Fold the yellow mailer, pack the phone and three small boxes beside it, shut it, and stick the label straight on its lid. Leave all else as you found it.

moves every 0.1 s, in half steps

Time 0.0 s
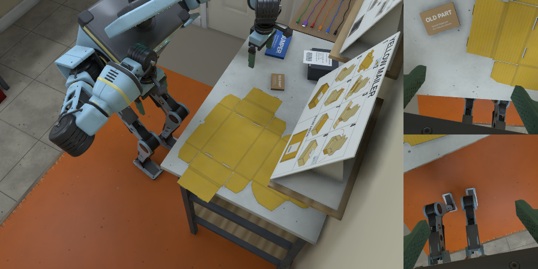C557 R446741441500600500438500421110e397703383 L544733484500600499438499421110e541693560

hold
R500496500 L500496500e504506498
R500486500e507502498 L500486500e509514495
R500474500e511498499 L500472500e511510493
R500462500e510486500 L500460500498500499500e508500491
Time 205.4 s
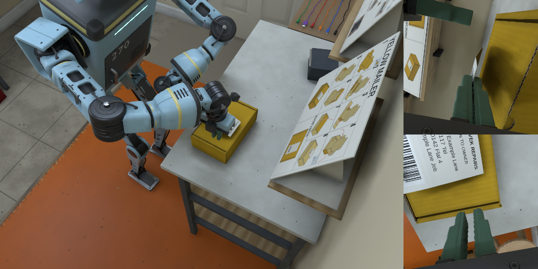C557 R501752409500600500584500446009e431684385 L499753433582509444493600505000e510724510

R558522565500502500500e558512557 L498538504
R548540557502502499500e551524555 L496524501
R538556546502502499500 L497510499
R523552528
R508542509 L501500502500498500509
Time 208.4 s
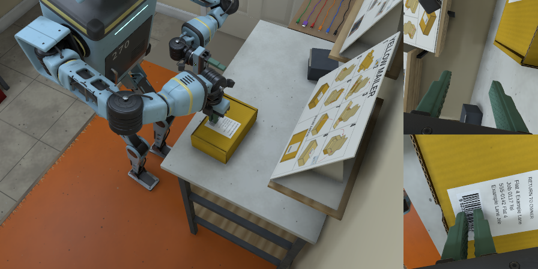C557 R498765435500600500583500444009e438688391 L512746476583509444493600505050e515736566

hold
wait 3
L502502499
hold
hold
hold
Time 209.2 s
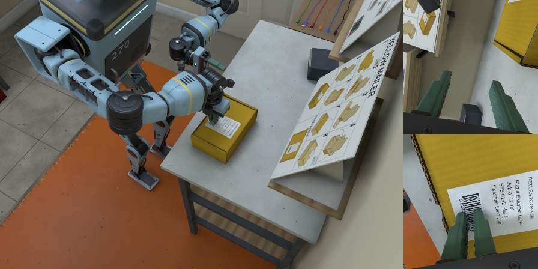C557 R498765435500600500583500444009e438688391 L512746476583509444493600505050e515736566

R498462494500500500540
R493422486
R480414460e464448469
R463440434e444462453
R454462413e429476444
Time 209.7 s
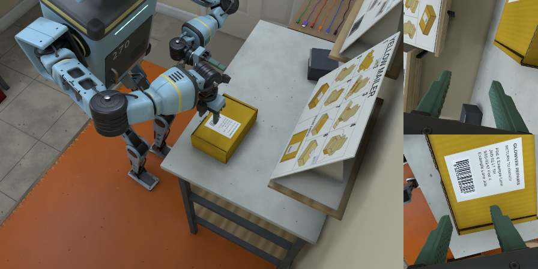C557 R493749424500600500583500444049e431680384 L512746476583509444493600505050e515736566

R449476406e425488446
R449482406e424492452
R449484406e419494455
R449484406e421494461
R453486411e426496468
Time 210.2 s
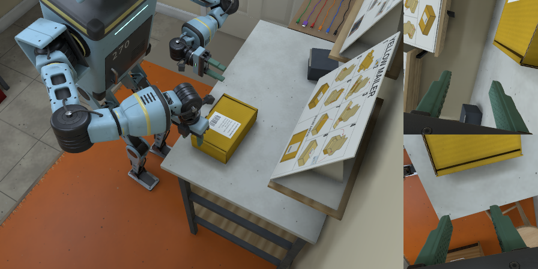C557 R479744399500600500583500444049e410677372 L512746476583509444493600505050e515736566

R470490445
R489496481
hold
hold
hold
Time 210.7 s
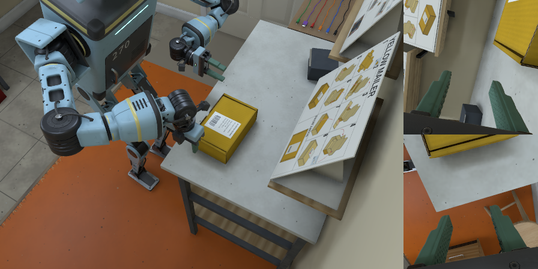C557 R476743395500600500583500444049e404677370 L512746476583509444493600505050e515736566

hold
hold
hold
hold
hold
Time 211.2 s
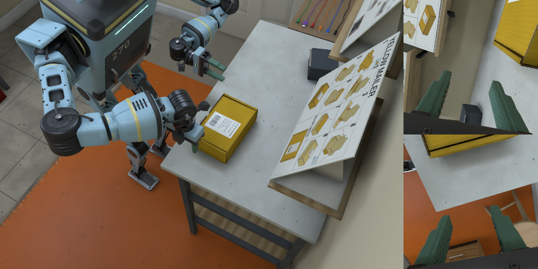C557 R476743395500600500583500444049e404677370 L512746476583509444493600505050e515736566

hold
hold
hold
hold
hold
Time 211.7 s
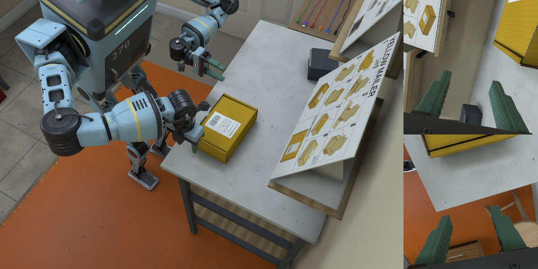C557 R476743395500600500583500444049e404677370 L512746476583509444493600505050e515736566

done
